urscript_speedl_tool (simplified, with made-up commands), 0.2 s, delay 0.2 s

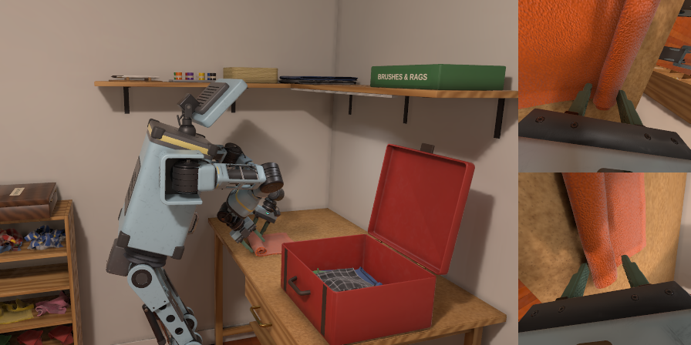R 0 727 1885, 63 76 17, 73 -65 20, 60. L -2 732 2071, -44 89 -13, -86 -45 -24, 46. Base. Camera 767, 0 21 98, 100 -2 0

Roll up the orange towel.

right: speedl(in_tool([-0.001, -0.001, 0.003, -0.04, 0.03, 0.02]), a=5)
right: rq_move(135)
left: speedl(in_tool([0.000, 0.000, 0.000, 0.00, 0.00, 0.00]), a=5)
left: rq_move(148)
set_base([0.000, 0.000, 0.00])
